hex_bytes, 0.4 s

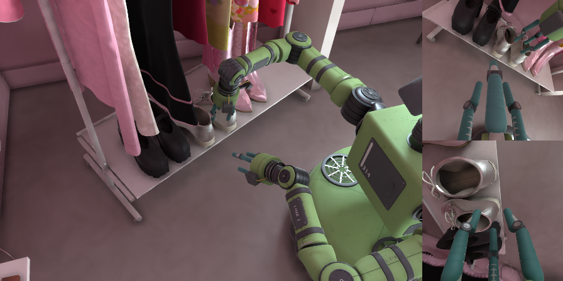R 29 975 935, -13 98 17, 90 19 -40, 49. L 93 956 721, -52 53 67, 9 -75 65, 49. Camera 1294, 0 77 64, 100 0 0

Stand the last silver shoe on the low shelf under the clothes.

7A28D772F80080080021081E7C4779800800800217
